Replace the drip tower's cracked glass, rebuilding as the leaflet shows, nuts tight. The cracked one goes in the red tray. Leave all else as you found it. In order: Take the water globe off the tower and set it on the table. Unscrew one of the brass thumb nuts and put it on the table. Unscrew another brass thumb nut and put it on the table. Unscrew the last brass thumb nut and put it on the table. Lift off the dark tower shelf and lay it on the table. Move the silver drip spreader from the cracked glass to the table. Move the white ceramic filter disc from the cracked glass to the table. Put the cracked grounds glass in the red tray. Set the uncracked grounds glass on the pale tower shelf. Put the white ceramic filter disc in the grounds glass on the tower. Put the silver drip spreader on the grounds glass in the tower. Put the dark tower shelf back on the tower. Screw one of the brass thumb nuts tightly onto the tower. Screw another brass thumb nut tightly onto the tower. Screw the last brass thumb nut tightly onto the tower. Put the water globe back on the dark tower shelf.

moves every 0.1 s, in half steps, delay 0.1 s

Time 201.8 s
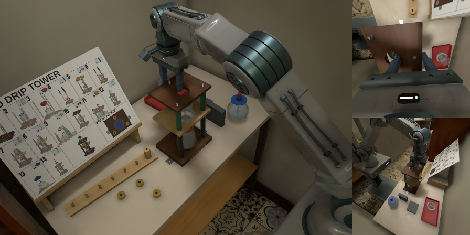C545 R486649431500600500428500569059e531580356

R500508500
hold
hold
R500504500500500502518
hold
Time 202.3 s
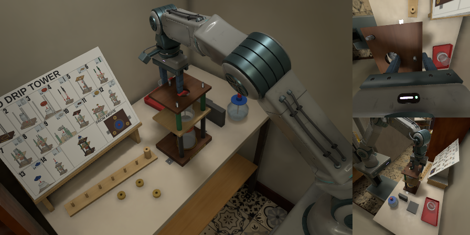C545 R486651431501600500428500569059e531581356

hold
hold
hold
hold
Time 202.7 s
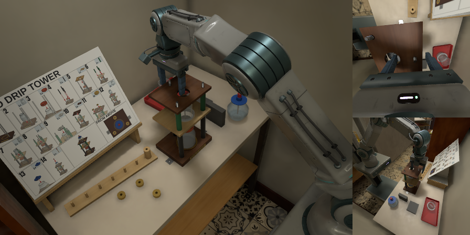C545 R486651431500600500428500569077e531580356

R500486500
R500468500
R496446496500498500500
R491436487500494500500
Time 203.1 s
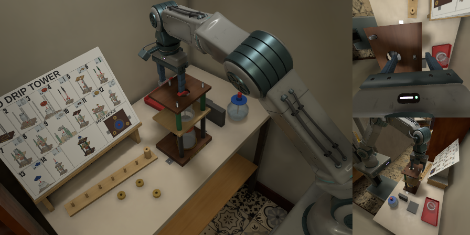C545 R486647431500600500428500569077e531580356

R472450463500480500500
R451474436500468500500
R433496416500458500500
R429506412500452500464
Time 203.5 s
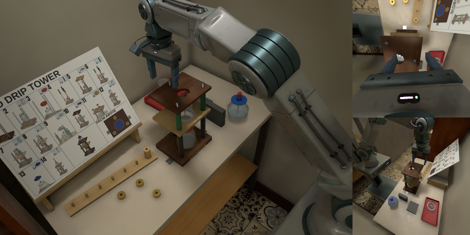C545 R479639422500600500418500557077e533577352

R431524412500450500500e482502460
R435540414500448500500
R438562421500448500500
R445576431500448502500
